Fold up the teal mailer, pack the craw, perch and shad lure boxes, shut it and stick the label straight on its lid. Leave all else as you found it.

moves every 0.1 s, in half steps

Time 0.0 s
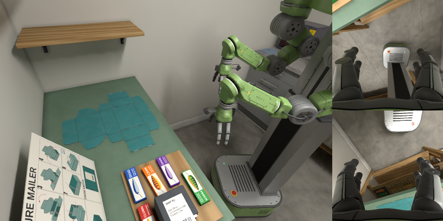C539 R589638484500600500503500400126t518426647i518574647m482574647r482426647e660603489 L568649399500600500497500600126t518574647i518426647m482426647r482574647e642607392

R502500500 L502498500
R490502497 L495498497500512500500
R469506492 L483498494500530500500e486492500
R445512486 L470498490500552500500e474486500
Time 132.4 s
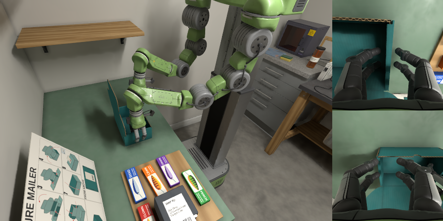C539 R465649455485599492546500411040t518472647i518528647m482528646r482472646e527622505 L472668405500600500545500411032t519524646i518476646m482476646r482524646e547616422

Lm500498500
R498498502 L502494502t500501500r500501500
R488494512502492498500 L504474501
R475490524504484497500 L506450501500504500500t500503500i500497501m500497501r500503501
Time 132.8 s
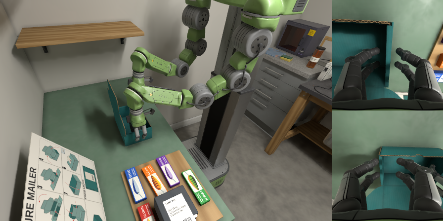C539 R463649457486599492550500414040t518472647i518528647m482528646r482472646e526621505 L472664405500600500544500410035t519526647i518475646m482474646r482525646e547615422

R459484536505476495500 L513428492500516500500t500507500i500492500m500493500r500508500
R448480546507468493500 L523422480500530498500i500493500r500507500
R445474550509460495500 L531442459500554498500
R445464550510450499500e478478499 L536466442500576498500m500498500e515482480
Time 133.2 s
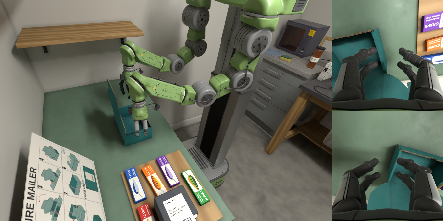C539 R451644467492600495571502430040t518472647i518528647m482528646r482472646e519614505 L477650399500600500515500401049t519532647i518468647m482468646r482532646e548611420

R457452540509438505500 L539478434500586500500t500503500i500497500m500497500r500503500
R472444528507430507500 L541484434500588500500i500497500m500497500
R485446520505434507500 L538494438500590498500
R488450518503442510500 L534498441498594498500
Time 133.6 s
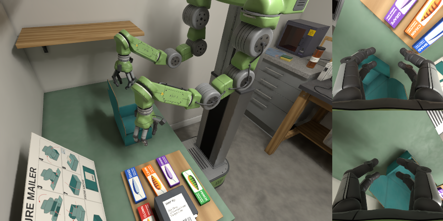C539 R445633473489599495596509472040t518472647i518528647m482528646r482472646e514605506 L485648385500600500449500414054t519535647i518465647m482465646r482535646e551610415

R492462513503454508500 L530504441498592500500
R493474509503466506500 L527506436500584500500
R497486505502482502500 L522510414500554500500
R500494502e509472505 L517516395
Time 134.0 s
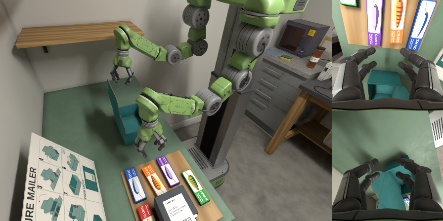C539 R443628475488599494599512493040t518472647i518528647m482528646r482472646e514601506 L490650368500600501414500449054t519535647i518465647m482465646r482535646e551614409

R500498500500500500500 L518528396498500500500
R502498500 L520538412498494500500
L520542439498494500500
L517536463
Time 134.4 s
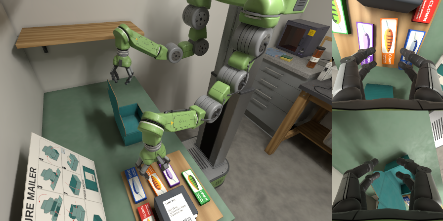C539 R443628474488599494599512493040t518472647i518528647m482528646r482472646e515598507 L494659350500600501415501447054t519535647i518465647m482465646r482535646e550616399

L510520484
hold
hold
hold
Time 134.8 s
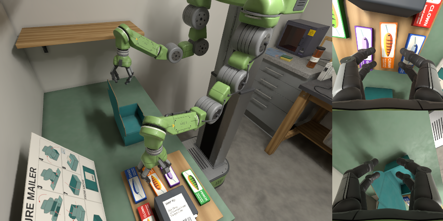C539 R443628475488599494599512493040t518472647i518528647m482528646r482472646e515598507 L495660349500600500415500447054t519535647i518465647m482465646r482535646e551616399

hold
L496518503
L493536505
L495540505
